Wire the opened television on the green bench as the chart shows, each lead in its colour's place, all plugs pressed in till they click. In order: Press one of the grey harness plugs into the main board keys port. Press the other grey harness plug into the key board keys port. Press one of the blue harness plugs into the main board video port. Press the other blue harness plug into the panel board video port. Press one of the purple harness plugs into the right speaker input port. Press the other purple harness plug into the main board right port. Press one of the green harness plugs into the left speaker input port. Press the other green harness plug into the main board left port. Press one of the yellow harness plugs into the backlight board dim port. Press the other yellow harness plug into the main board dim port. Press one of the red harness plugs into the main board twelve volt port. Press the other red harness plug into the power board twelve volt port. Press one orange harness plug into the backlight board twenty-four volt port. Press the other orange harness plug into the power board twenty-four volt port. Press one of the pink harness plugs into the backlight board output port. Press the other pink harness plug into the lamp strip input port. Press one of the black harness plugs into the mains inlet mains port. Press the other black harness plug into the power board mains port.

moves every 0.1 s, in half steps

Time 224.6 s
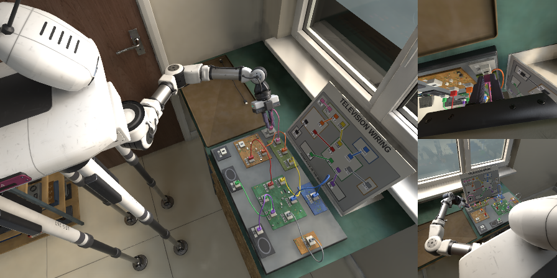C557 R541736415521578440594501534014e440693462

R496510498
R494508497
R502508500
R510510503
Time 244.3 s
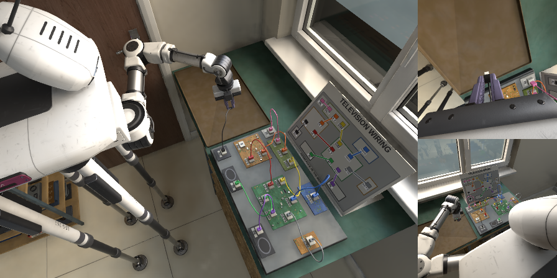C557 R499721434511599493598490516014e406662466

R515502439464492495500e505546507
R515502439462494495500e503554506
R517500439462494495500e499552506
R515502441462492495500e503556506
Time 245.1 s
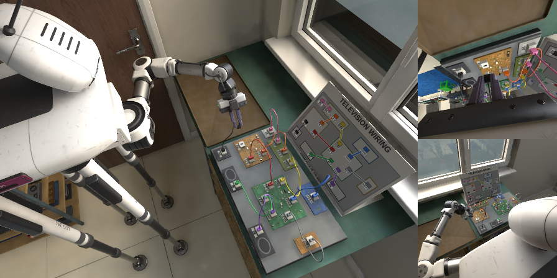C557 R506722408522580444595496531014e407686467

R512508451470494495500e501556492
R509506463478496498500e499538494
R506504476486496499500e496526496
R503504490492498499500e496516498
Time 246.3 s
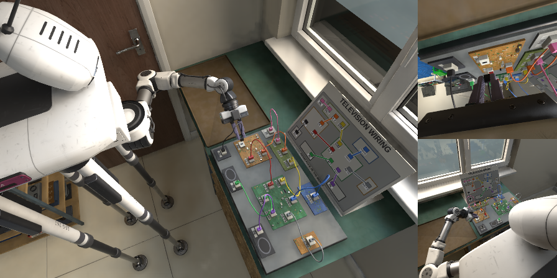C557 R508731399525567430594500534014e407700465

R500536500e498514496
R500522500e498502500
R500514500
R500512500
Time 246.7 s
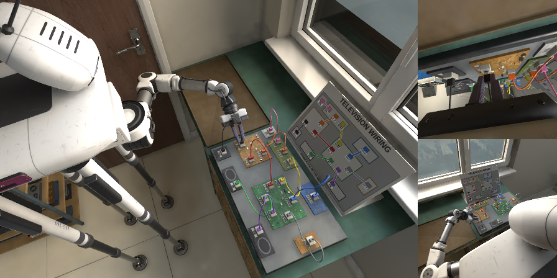C557 R508736399525567430594500534014e406702464

R496508500
R494508499
R502510500
R510512503
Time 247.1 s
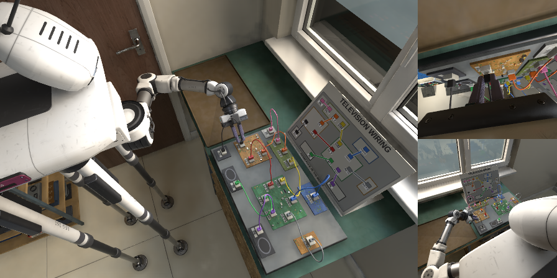C557 R508737399526566429594500534014e405704464

R506512501
R500512498
hold
hold
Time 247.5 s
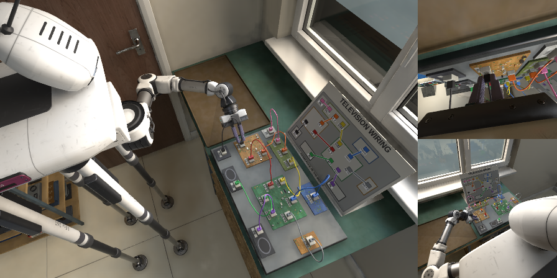C557 R508737399526566429594500534014e406704464

hold
R500514500
R500516500
R500520500
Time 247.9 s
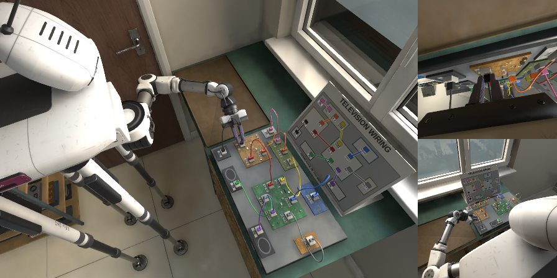C557 R508738399526566429594500534014e405705464

R500516500
hold
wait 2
R500510500
R500504500504500502513
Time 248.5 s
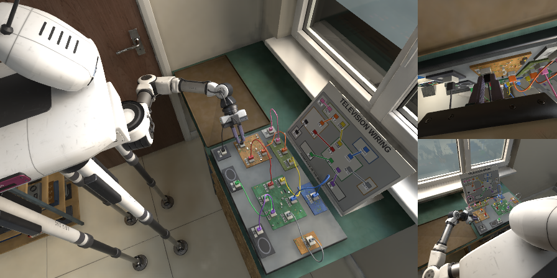C557 R508738399526565429594500534014e405705463

R500502500
hold
hold
hold
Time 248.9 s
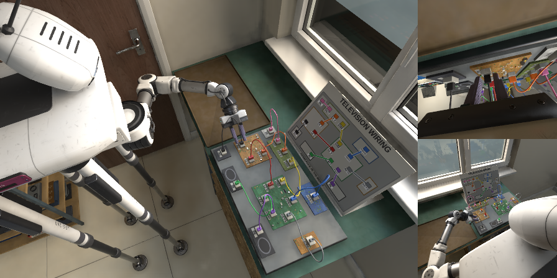C557 R508738399526566430594500534027e406705464

hold
hold
hold
R497492506
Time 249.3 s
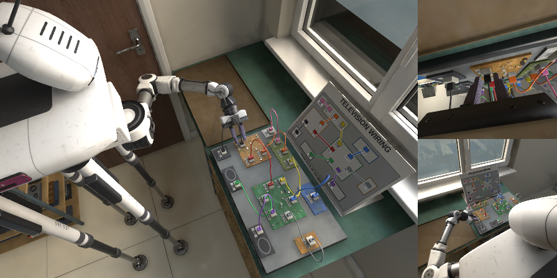C557 R508738399526567430594500534027e406705464

R495482516e492484503
R494470528
R496460540502500502500
R506454551506500503500
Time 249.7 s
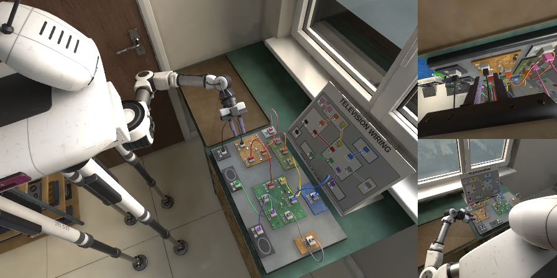C557 R507731406525568431594500534027e404701465

R513452559508500503500
R510454569510500503500e507452511
R501458574512500505500e503452508
R488456563512500505500e493454505
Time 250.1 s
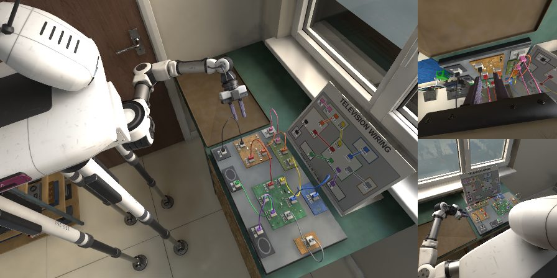C557 R508721421523573436594500535027e405691467

R478452546512500503540e488454503
R476444520512500503540e486450503
R480438496512500503540
R487448485508500503540
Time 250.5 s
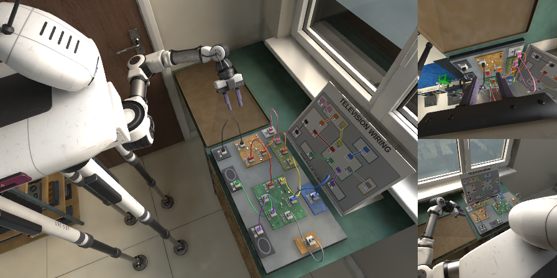C557 R503708424522579443594499535045e403681467

R493464487504500502532
R497482492502500502500
hold
hold
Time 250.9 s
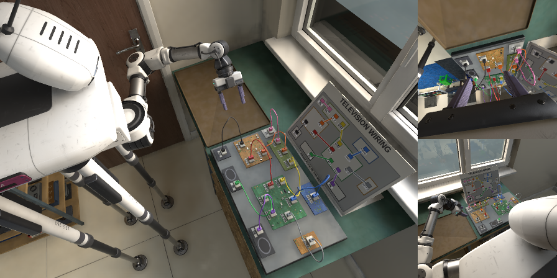C557 R503705423521580444594500535070e403677467

hold
hold
hold
hold
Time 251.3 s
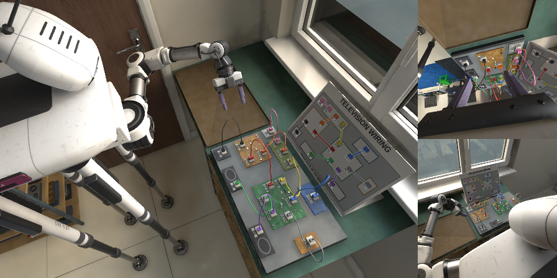C557 R503705423521580444594500535070e403677467

hold
hold
hold
hold
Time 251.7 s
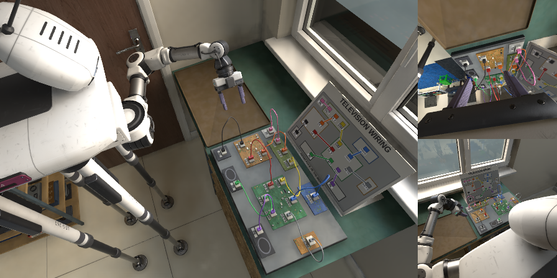C557 R503705423521580444594500535070e403677467

done
